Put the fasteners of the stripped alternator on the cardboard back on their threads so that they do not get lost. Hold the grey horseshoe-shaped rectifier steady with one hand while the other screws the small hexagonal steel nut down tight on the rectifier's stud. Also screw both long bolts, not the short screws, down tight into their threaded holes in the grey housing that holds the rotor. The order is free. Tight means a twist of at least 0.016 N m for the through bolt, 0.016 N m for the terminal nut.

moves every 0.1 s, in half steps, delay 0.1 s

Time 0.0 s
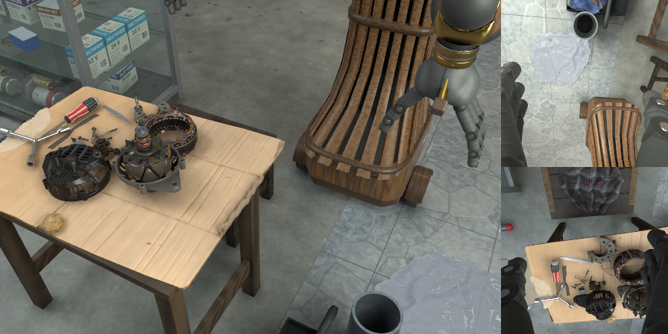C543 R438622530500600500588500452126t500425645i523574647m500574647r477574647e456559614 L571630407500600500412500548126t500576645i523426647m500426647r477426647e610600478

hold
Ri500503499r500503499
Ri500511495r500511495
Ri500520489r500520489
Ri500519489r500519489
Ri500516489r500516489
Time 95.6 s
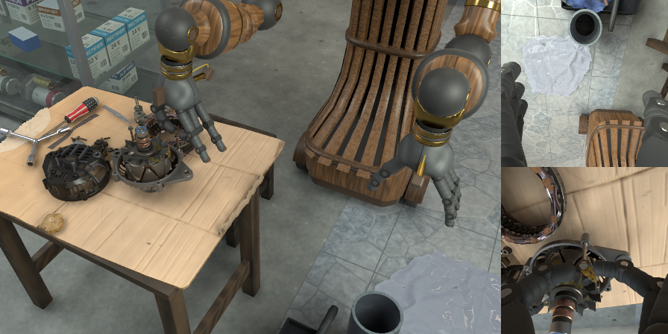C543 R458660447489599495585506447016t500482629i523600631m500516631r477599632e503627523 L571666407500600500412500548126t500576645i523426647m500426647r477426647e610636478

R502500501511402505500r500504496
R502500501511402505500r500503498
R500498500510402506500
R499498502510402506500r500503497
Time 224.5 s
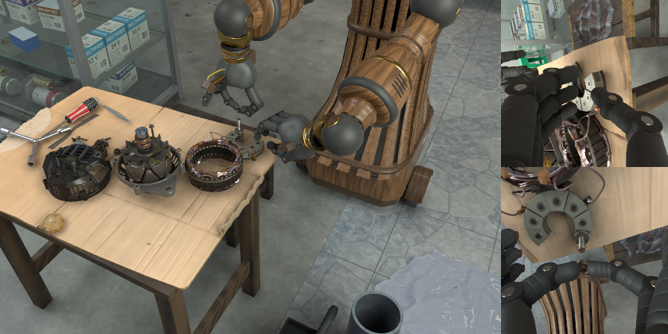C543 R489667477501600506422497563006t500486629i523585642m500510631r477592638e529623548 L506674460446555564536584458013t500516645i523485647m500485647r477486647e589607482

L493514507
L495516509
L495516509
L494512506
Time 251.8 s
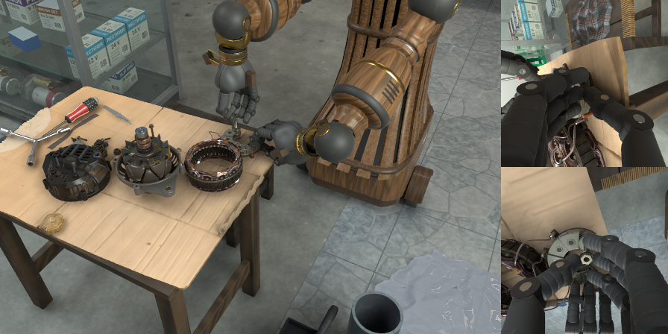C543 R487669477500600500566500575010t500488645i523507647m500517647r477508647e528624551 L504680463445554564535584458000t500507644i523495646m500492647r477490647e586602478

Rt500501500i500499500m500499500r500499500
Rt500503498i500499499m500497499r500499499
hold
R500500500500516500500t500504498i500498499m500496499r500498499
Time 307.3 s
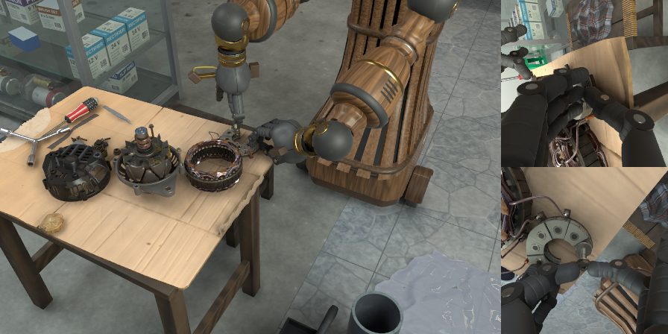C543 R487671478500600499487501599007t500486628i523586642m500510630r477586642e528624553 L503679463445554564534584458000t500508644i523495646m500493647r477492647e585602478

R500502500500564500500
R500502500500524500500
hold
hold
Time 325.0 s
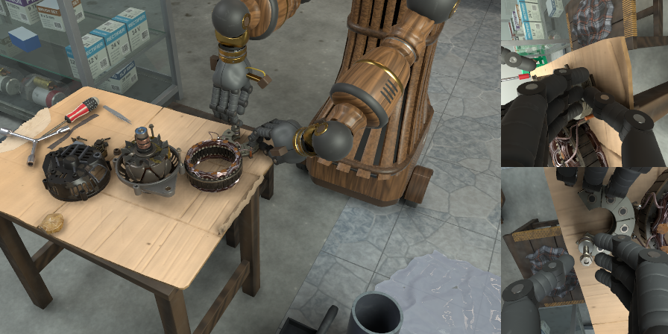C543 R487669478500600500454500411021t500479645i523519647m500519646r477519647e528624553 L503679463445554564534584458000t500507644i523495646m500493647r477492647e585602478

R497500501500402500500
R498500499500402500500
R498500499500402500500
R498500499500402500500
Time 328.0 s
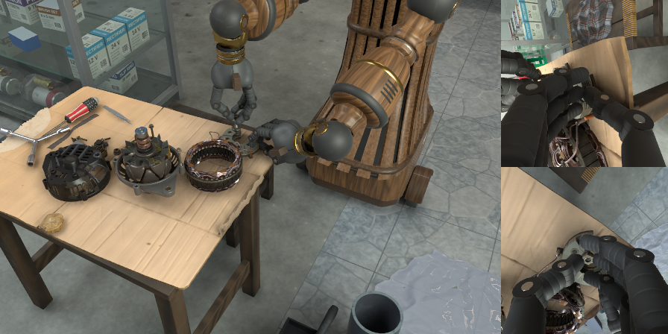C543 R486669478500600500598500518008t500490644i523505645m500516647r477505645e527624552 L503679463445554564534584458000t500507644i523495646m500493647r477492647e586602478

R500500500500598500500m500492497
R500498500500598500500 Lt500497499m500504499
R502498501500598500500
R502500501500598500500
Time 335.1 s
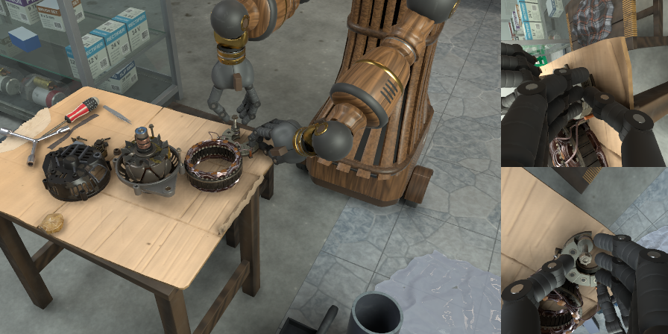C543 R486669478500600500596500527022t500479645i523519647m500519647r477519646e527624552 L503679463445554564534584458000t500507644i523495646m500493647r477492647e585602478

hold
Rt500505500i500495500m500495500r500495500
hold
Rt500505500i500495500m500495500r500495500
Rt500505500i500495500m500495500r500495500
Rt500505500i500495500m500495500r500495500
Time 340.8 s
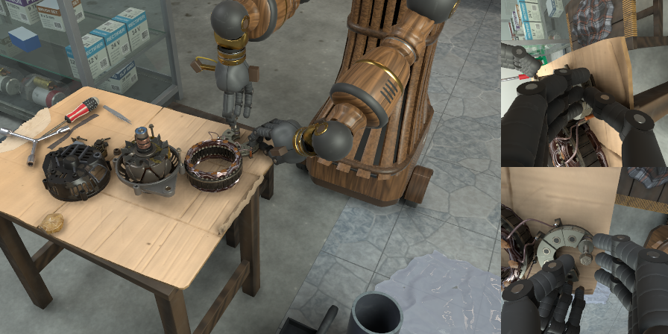C543 R487670477500600500523500597022t500479645i523518646m500519647r477518646e527624552 L503679463445554564534584458000t500507644i523496645m500493647r477492647e585602478

R503500499500414500500i500501500r500501500
R502500501500404500500
R502500501500402500500
R502500501500402500500
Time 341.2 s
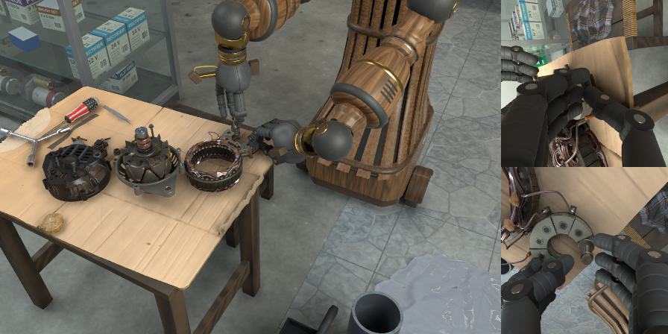C543 R487670477500600500461500592022t500479645i523519646m500519647r477519647e528624552 L503679463445554564534584458000t500507644i523496645m500493647r477492647e585602478

R502500501500402500500
R502498501500402500500
R502498501500402500500
R499500502500400500500
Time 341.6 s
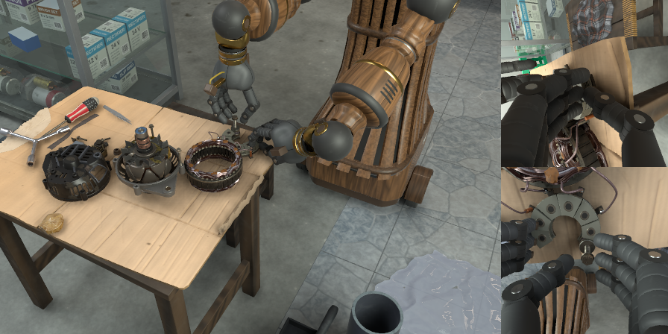C543 R487670478500600500408500540022t500479645i523519646m500519647r477519647e528624552 L503679463445554564534584458000t500507644i523496645m500493647r477492647e585602478

R499500502500400500500
R499500502500402500500
R501500503500402500500
R499500502500402500500
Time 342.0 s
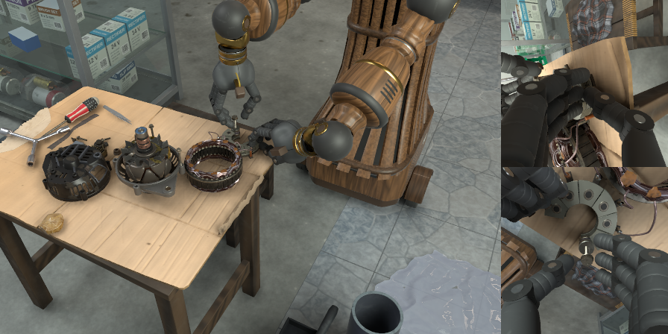C543 R487670478500600500406500466022t500479645i523519646m500519647r477519647e528624552 L503679463445554564534584458000t500507644i523496645m500493647r477492647e585602478

R500498500500402500500
R498498499500402500500
R499500502500402500500
R499500502500402500500
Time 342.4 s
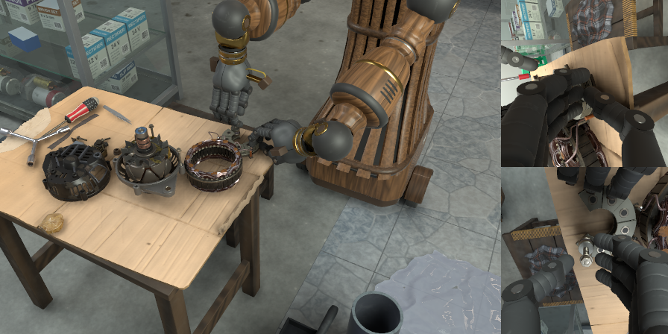C543 R487670478500600500455500410022t500479645i523519646m500519647r477519647e528624552 L503679463445554564534584458000t500507644i523496645m500493647r477492647e585602478

R497500501500402500500
R498500499500402500500
R498500499500402500500
R498498499500402500500
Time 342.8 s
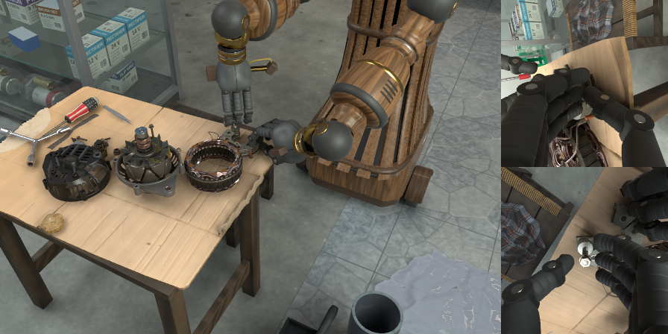C543 R487670478500600500529500404022t500479645i523519646m500519647r477519647e528624553 L503679463445554564534584458000t500507644i523496645m500493647r477492647e585602478

R498498499500402500500
R498500499500402500500
R498500499500402500500
R498500499500402500500
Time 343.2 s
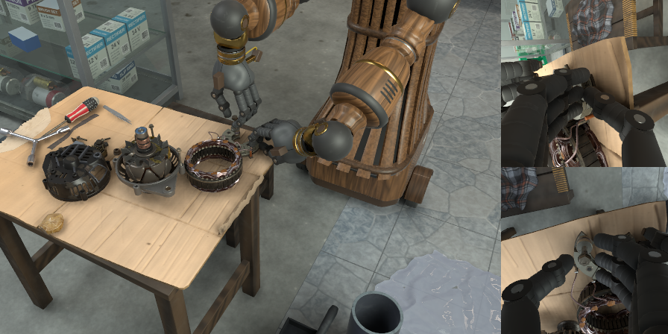C543 R486670478500600500587500450022t500479645i523519646m500519647r477519647e527624552 L503679463445554564534584458000t500507644i523496645m500493647r477492647e585602478

R500500500500402500500
R501500498500402500500
R501500498499430502500
R500500500499472502500
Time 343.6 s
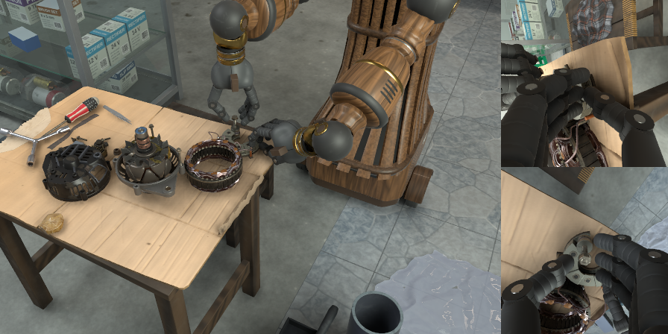C543 R486670478500600500598500521022t500479645i523519646m500519647r477519647e527624552 L503679463445554564534584458000t500507644i523496645m500493647r477492647e585602478

hold
hold
Rt500506500i500496500m500495500r500495500
hold
R500498500t500506500i500496500m500495500r500495500
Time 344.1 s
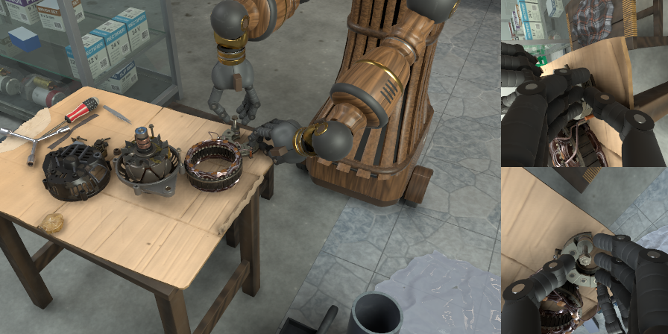C543 R486670478500600499596500526018t500482645i523517646m500517647r477517647e527624552 L503679463445554564534584458000t500507644i523496645m500493647r477492647e585602478

Rt500506500i500496500m500494500r500495500
Rt500506500i500496500m500495500r500495500
Rt500501500i500496500m500499500r500495500
Ri500495500r500495500
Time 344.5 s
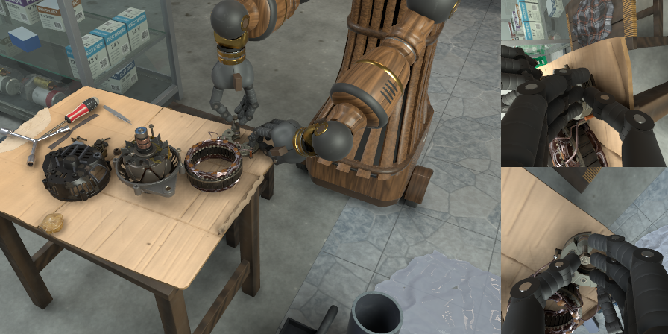C543 R486670478500600499596500526009t500487646i523512646m500514648r477511647e527624552 L503679463445554564534584458000t500507644i523496645m500493647r477492647e585602478

Rr500495500
Ri500495500m500499499r500495500
Ri500495500
Rt500503499i500500499m500497499r500499500
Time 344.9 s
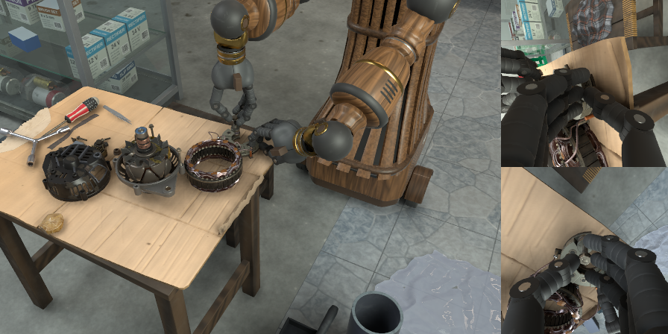C543 R486670478500600499596500526011t500486646i523507647m500514647r477505647e527624552 L503679463445554564534584458000t500507644i523496645m500493647r477492647e585602478

Rt500507498i500500499m500495499r500499499
R500500500t500510496i500499499m500494498r500498498
Ri500498499m500493498r500497498
R500500500500512500500t500509496m500492497
R500500500500550500500t500508497
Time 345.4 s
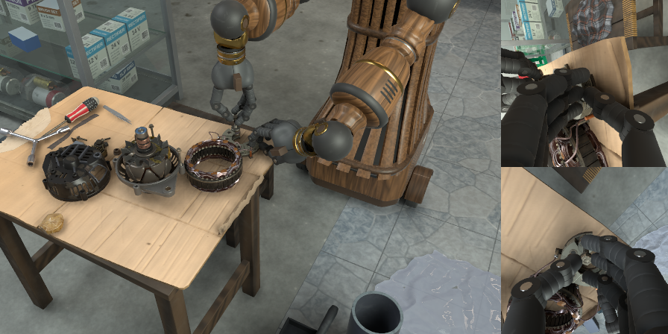C543 R486670478500600499596500526008t500488645i523506645m500514647r477503645e527624552 L503679463445554564534584458000t500507644i523496645m500493647r477492647e585602478

R500500500500584500500i500499500
R502500501500596500500
R502500501500598500500
R502500501500598500500
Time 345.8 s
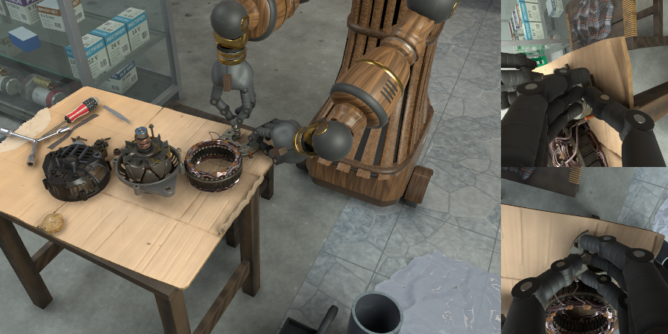C543 R486670478499600500596500473008t500489645i523504645m500514647r477502645e527624552 L503679463445554564534584458000t500507644i523496645m500493647r477492647e585602478

R502500501498598499500
R502500501498598499500
R502500501501598498500 Lt500497499i500501500m500504499r500505499
R501500498501600498500
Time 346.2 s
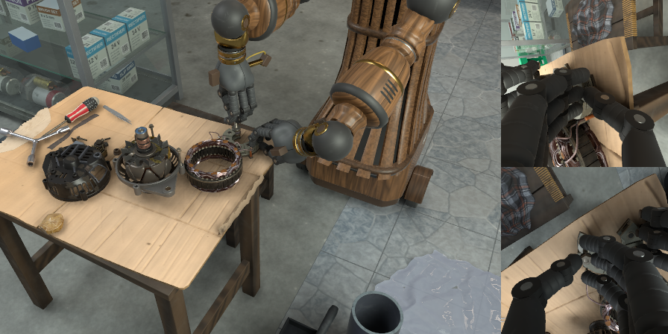C543 R487670478500600500551500414008t500489645i523504645m500514647r477502645e528624553 L503679463445554564534584458000t500507644i523496645m500493647r477492647e585602478

R501500498500600500500 Lm500504498
R503500499500598500500
R503500499500598500500 Lr500504498
R501500498500598500500
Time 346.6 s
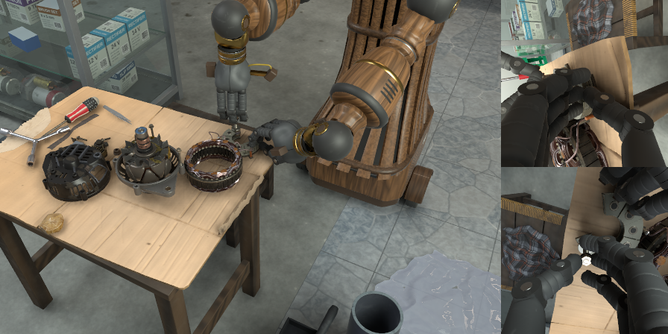C543 R487670478500600500478500403008t500488645i523504645m500514647r477502645e528624553 L503679463445554564534584458000t500507644i523497645m500493647r477493647e586602478

R501500498500598500500
R501500498500598500500
R501500498500598500500
R501500498500598500500
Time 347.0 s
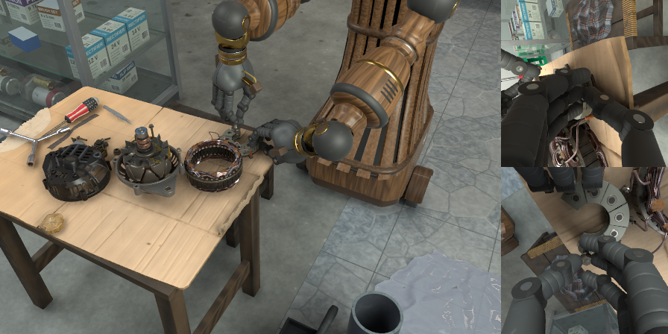C543 R487670478500600500417500444008t500489645i523504645m500514647r477502645e528624553 L503679463445554564534584458000t500507644i523497645m500493647r477493647e586602478

R499500497500598500500
R499500497500598500500
R499500497500598500500
R499500497500600500500
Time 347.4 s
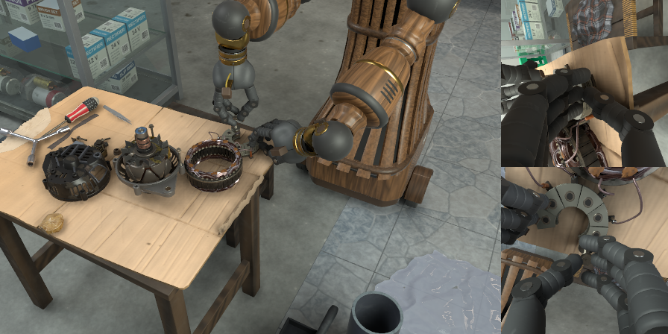C543 R487670478500600500401500517008t500489645i523504645m500514647r477502645e528624552 L503679463445554564534584458000t500507644i523497645m500493647r477493647e585602478

R498500499500600500500
R498500499500598500500
R498500499500598500500
R498500499500598500500
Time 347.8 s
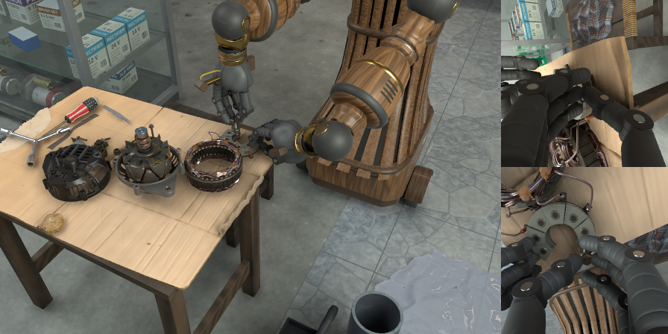C543 R487670477500600500440500580008t500489645i523504645m500514647r477502645e528624552 L503679463445554564534584458000t500507644i523497645m500493647r477493647e585602478

R497500501500598500500
R497500501500598500500
R499500502500572500500
R499500502500532500500
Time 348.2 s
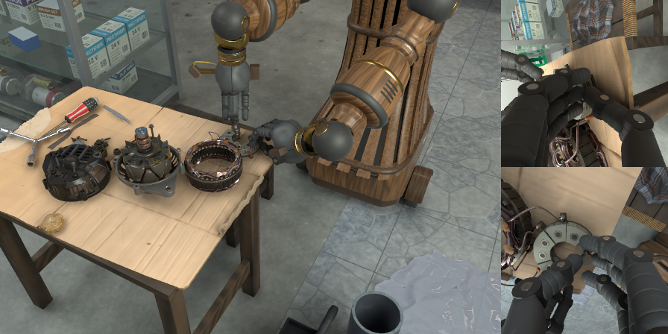C543 R487670477500600500512500599008t500489645i523504645m500514647r477502645e528624552 L503679463445554564534584458000t500507644i523497645m500493647r477493647e586602478

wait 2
Rt500505498m500493498
Rt500501499m500498499
Rt500499500i500501500m500501500r500501500
Rt500498500i500503500m500502500r500503500
Rt500497500i500504500m500504500r500504500
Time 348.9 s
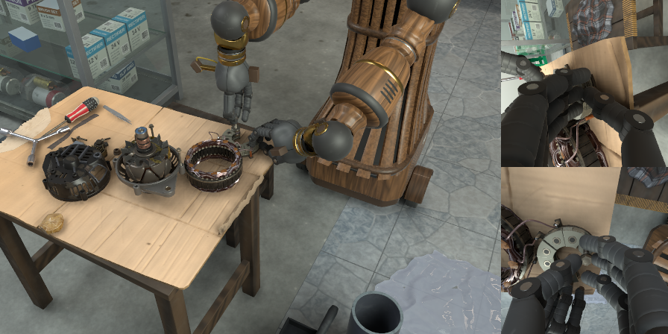C543 R487670477500600500525500597010t500488645i523504645m500515647r477502645e527624552 L503679463445554564534584458000t500507644i523497645m500493647r477493647e585602478

Rt500496500i500506501m500504500r500506501
Rt500492499i500511501m500505499r500513501
Rt500494500i500510501m500501499r500512501
Rr500509501
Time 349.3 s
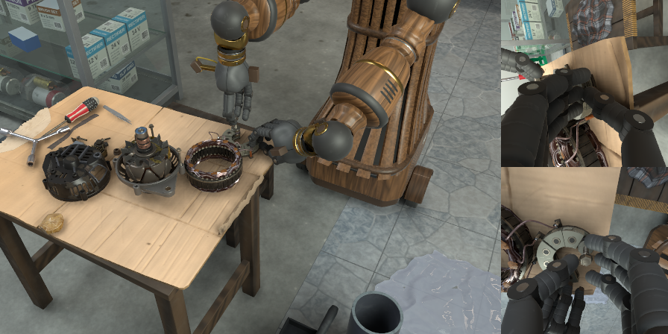C543 R487670477500600500525500597018t500483645i523511646m500519647r477509645e527624552 L503679463445554564534584458000t500507644i523497645m500493647r477493647e585602478

Ri500504501m500499500r500505501
R500500500500490500500
R503500499500454500500
R503498499500418500500
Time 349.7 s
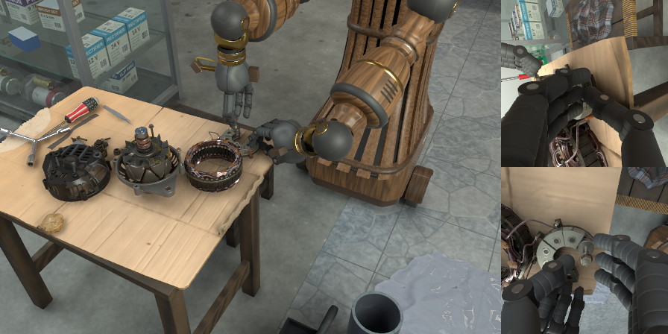C543 R487670477500600500522500597022t500480645i523518647m500519647r477518646e527624552 L503679463445554564534584458000t500507644i523497645m500493647r477493647e585602478

R502498501500404500500
R502500501500402500500
R502500501500402500500
R502500501500402500500
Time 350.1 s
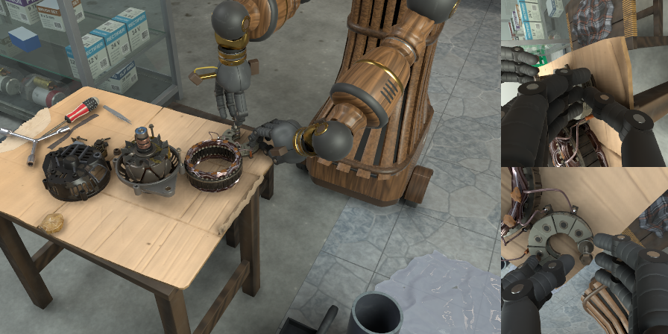C543 R487670478500600500456500590022t500480645i523518647m500519647r477518646e528624552 L503679463445554564534584458000t500507644i523497645m500493647r477493647e585602478

R502500501500402500500
R500500500500402500500
R500498500500402500500
R499498502500402500500
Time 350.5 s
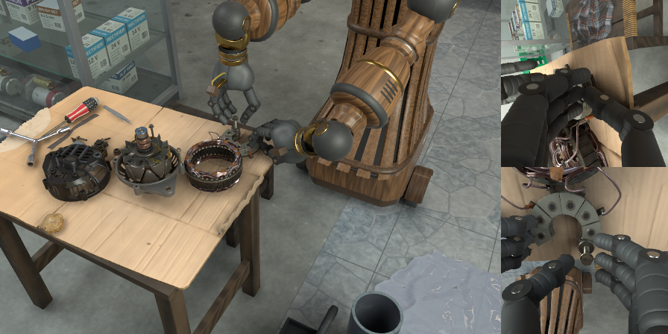C543 R487670478500600500406500535022t500480645i523518647m500519647r477518646e528624552 L503679463445554564534584458000t500507644i523497645m500493647r477493647e585602478

R501500503500402500500
R501500503500402500500
R499500502500400500500
R499500502500400500500
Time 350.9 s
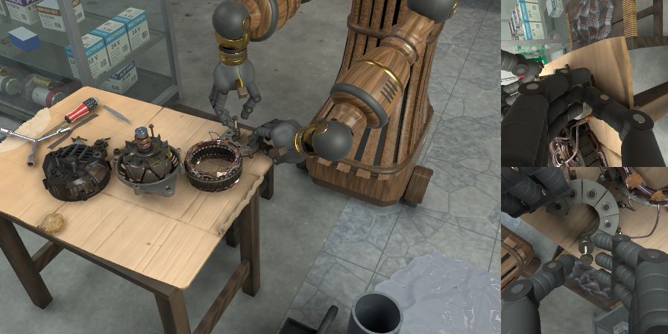C543 R487670478500600500408500461022t500480645i523518647m500519647r477518646e528624552 L503679463445554564534584458000t500507644i523497645m500493647r477493647e585602478

R499500502500402500500
R497498501500402500500
R498500499500402500500
R498500499500402500500
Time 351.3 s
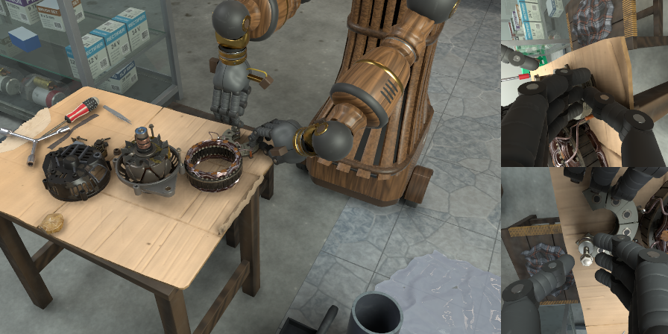C543 R487670478500600500461500408022t500480645i523519647m500519647r477518646e528624553 L503679463445554564534584458000t500507644i523497645m500493647r477493647e585602478

R498500499500402500500
R497498501500402500500
R497498501500402500500
R498500499500402500500
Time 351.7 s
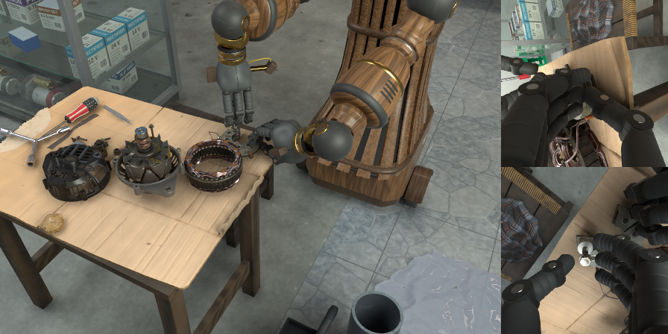C543 R487670478500600500535500406022t500480645i523519647m500519647r477518646e528624553 L503679463445554564534584458000t500507644i523497645m500493647r477493647e585602478

R498500499500402500500
R500500500500402500500
R500500500500402500500
R501500498500402500500
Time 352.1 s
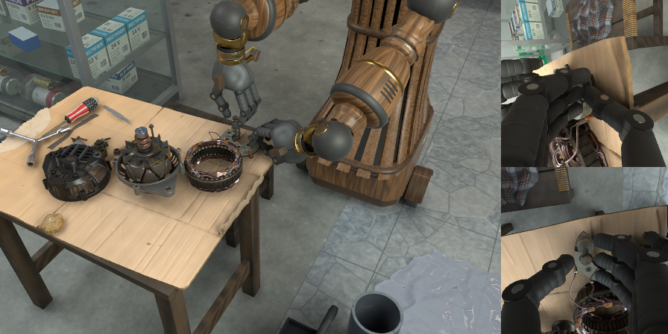C543 R486670478500600500590500456022t500480645i523519647m500519647r477518646e527624553 L503679463445554564534584458000t500507644i523497645m500493647r477493647e585602478

R499500497499402502500
R499500497499424502500
R500500500502464501500
hold
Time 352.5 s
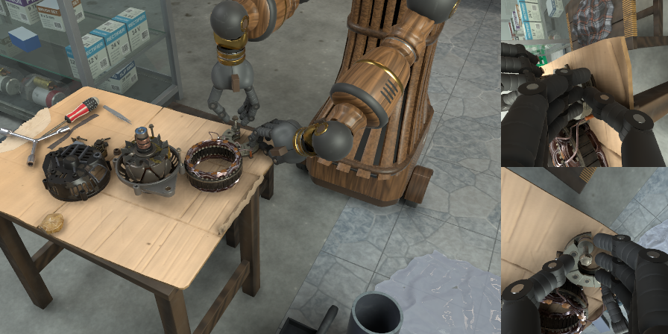C543 R486670478500600499597500523022t500480645i523519647m500519647r477518646e527624552 L503679463445554564534584458000t500507644i523497645m500493647r477493647e585602478

R500498500500500500500
hold
Rt500505500i500495500m500495500r500495500
hold
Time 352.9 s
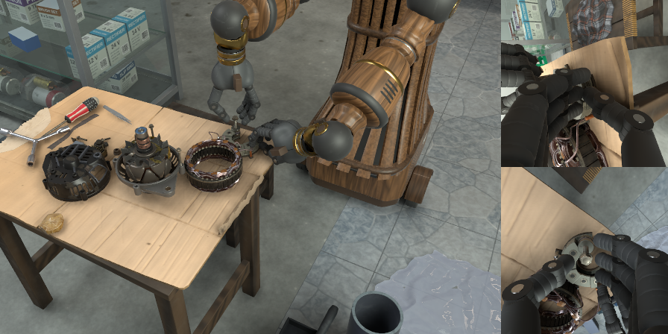C543 R486670478500600500596500526022t500480645i523519647m500519647r477518646e527624552 L503679463445554564534584458000t500507644i523497645m500493647r477493647e585602478

Rt500505500i500494500m500495500r500495500
Rt500505500i500494500m500495500r500495500
R500500500t500505500i500494500m500499500r500495500
Rt500505500i500494500r500495500
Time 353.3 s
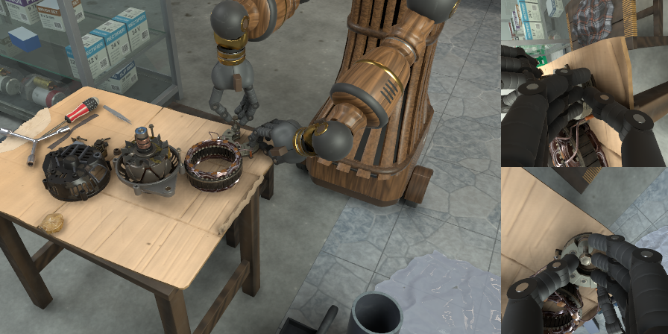C543 R486670478500600500596500526012t500485645i523512647m500515647r477513647e527624552 L503679463445554564534584458000t500507644i523497645m500493647r477493647e585602478

Rt500501500i500494500r500495500
Rr500495500
Rt500503499i500499499m500498499r500500499
Rt500506498i500499499m500496499r500500499
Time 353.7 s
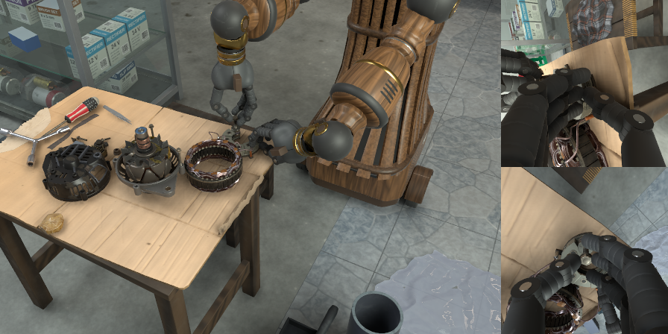C543 R486670478500600500596500526010t500487645i523505647m500515647r477506647e527624552 L503679463445554564534584458000t500507644i523497645m500493647r477493647e585602478

Rt500509496i500498498m500495498r500499498
Rt500510496i500497498m500494498r500498499
R500500500500522500500
R502500501500562500500t500507497i500499500m500493498
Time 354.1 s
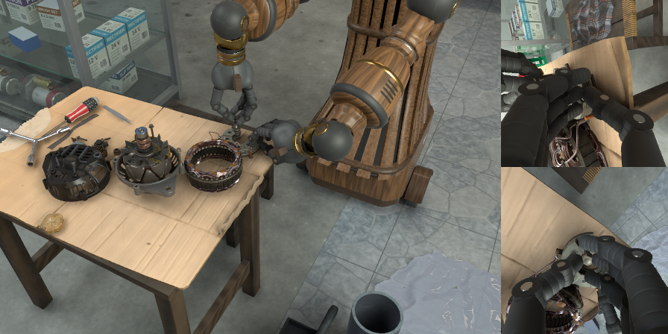C543 R486670478500600500597500524008t500490644i523503645m500515647r477506645e527624552 L503679463445554564534584458000t500507644i523497645m500493647r477492647e585602478

R502500501500590500500r500499500
R502500501500598500500
R500500500500598500500
R500500500498598499500
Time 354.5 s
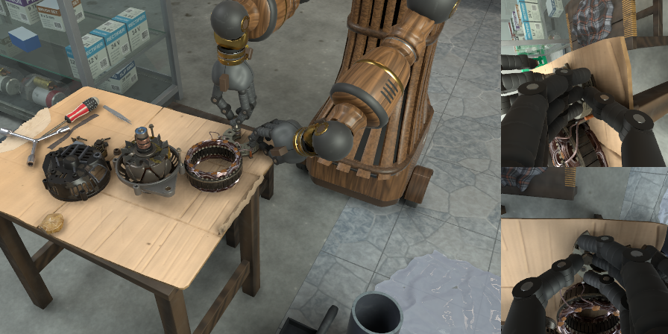C543 R486670478500600500591501458008t500490644i523503645m500515647r477505645e527624552 L503679463445554564534584458000t500507644i523497645m500493647r477492647e586602478

R502500501498598499500
R503500499500598500500
R503500499500598500500
R501500498500598500500
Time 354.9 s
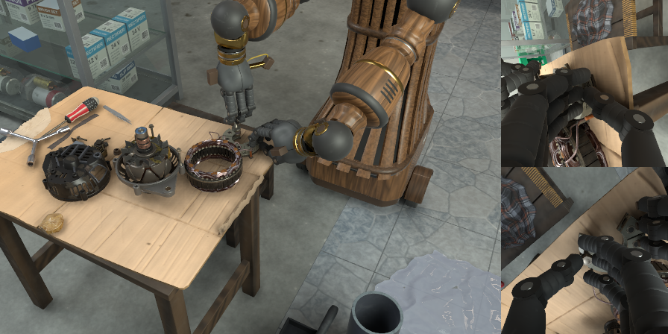C543 R487670479500600500538500407008t500489645i523503645m500515647r477504645e528624553 L503679463445554564534584458000t500507644i523497645m500493647r477492647e586602478

R501500498500600500500
R501500498500600500500
R501500498500598500500
R501500498500598500500
